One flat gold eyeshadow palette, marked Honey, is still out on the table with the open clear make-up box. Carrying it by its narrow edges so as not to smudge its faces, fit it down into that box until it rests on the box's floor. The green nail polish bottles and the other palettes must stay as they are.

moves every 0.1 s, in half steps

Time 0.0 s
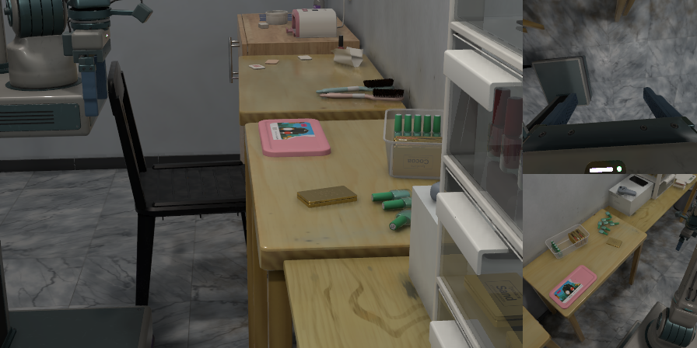C518 R431588603500600500505500400110e400483671

hold
R500504500
R500518500e500518500
R500536500e500536500
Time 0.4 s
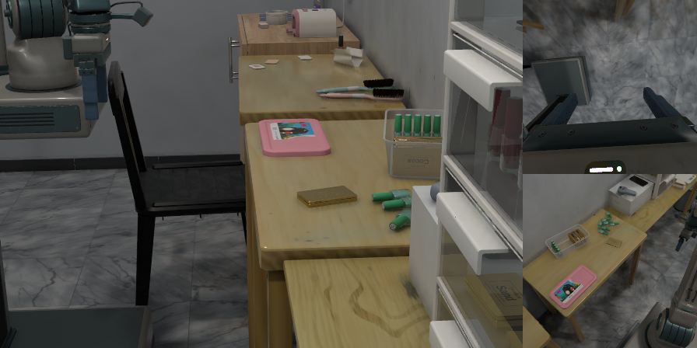C518 R431590603500600500505500400110e400484671

R500548502e500546500
R500554500e502546496
R500548500e502544498
R500544500e500542500
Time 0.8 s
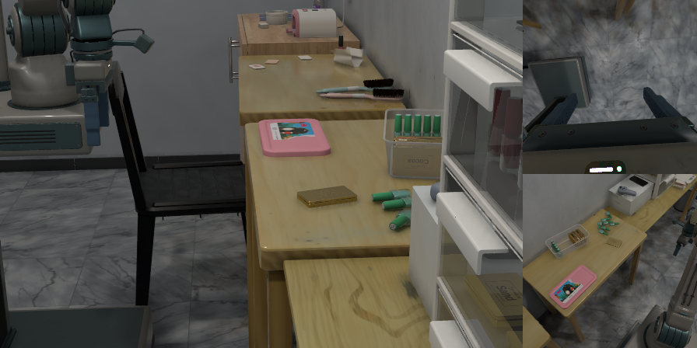C518 R431601603500600500505500400110e401494670

R500538500e498542502
R500538500e498542502
R500528500e498536506
hold
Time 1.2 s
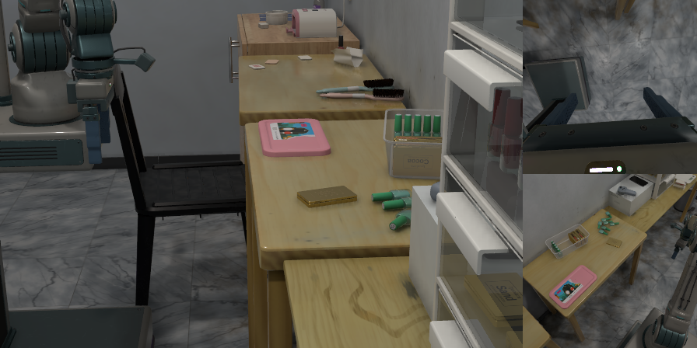C518 R431608603500600500505500400110e400502671

hold
hold
hold
hold
R530500509500498498474
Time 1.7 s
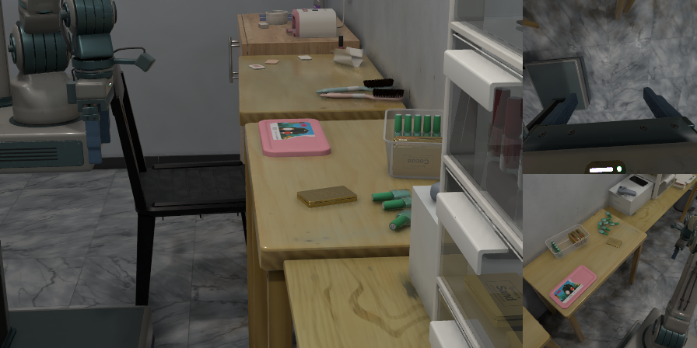C518 R431608603500600500505500400110e400503671

R563502519502496494500
R599504531502492490500
R616504536503490486500
R628504540503490482500
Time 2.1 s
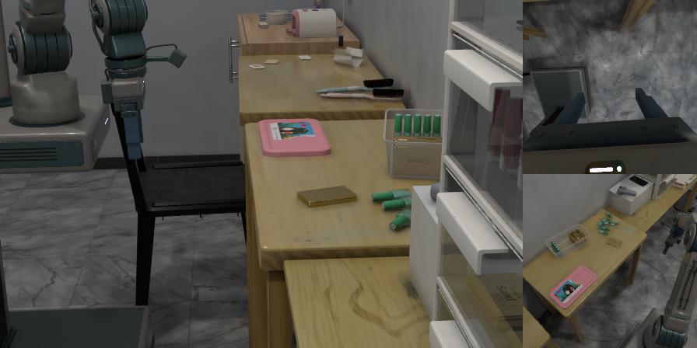C518 R449608608507600502510501401084e405504671

R630506541503488482500
R630508543503488480500
R632510543505486480500
R630514543505486478500
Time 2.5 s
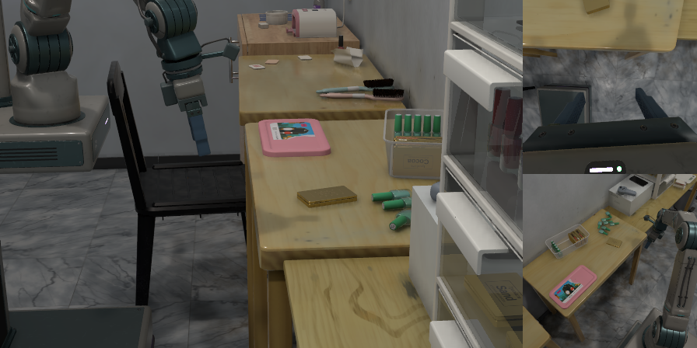C518 R476610617519598506519502402084e413508669

R630518541503488478500
R626522540503488480500
R628526542503488480500
R624536540503488482500
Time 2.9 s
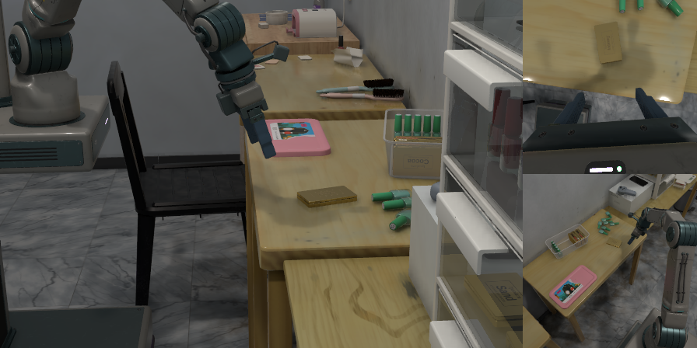C518 R504614626532594511528501404084e423516666

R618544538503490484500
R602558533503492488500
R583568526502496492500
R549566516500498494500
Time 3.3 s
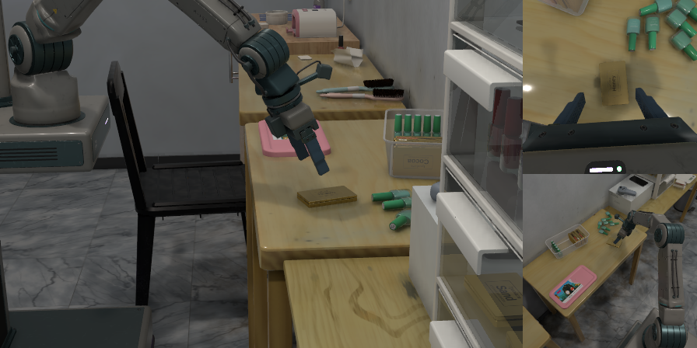C518 R525625634539591515534501406084e435530662

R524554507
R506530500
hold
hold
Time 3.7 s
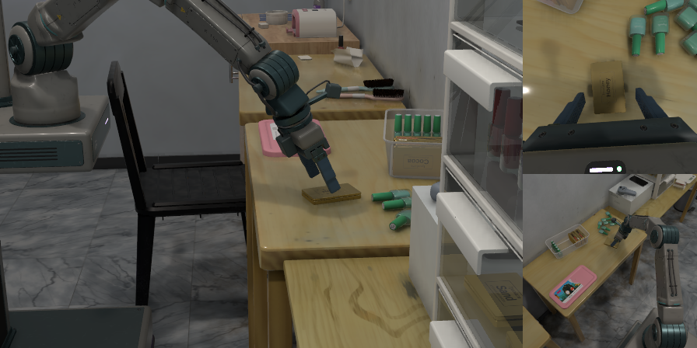C518 R529633635541590515534500406084e438535661

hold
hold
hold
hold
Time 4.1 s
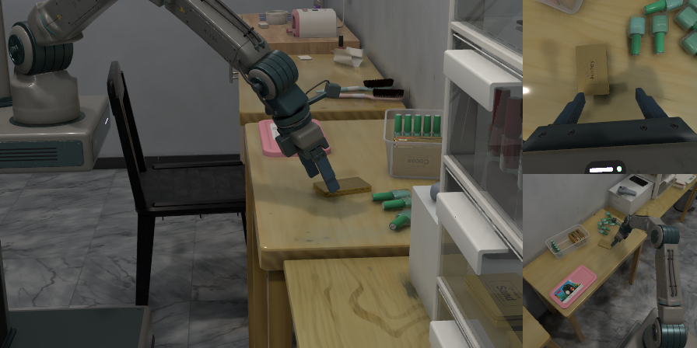C518 R528633634541590515534500406084e438535661

R509498514498500504500
R523496529498500506500
R534494542498500510500
R536496544495502512500
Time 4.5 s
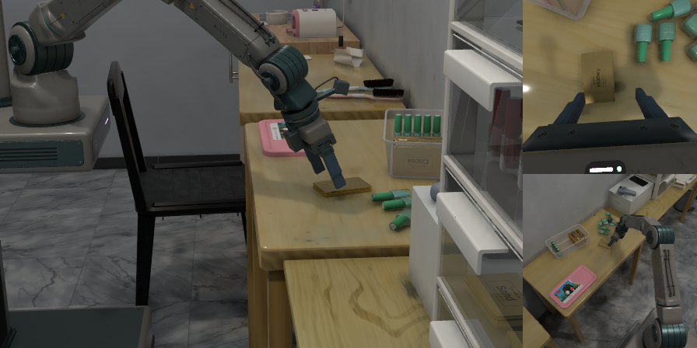C518 R532632639537592514534500406084e442535665

R532496542496502510500
R524498533498502506500
R513498515
R504500504500500502500
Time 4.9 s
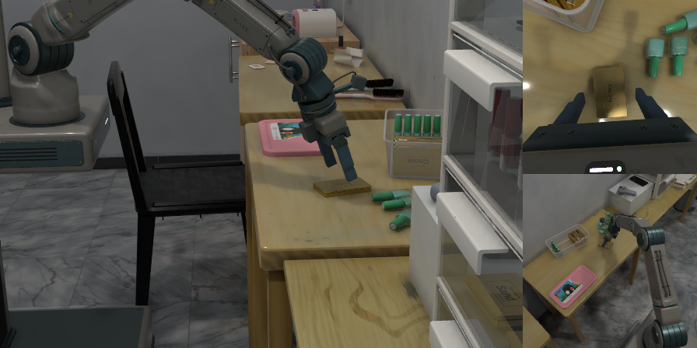C518 R538631646533594511533500406084e448536672

hold
hold
R500520502
R502538502500498498500
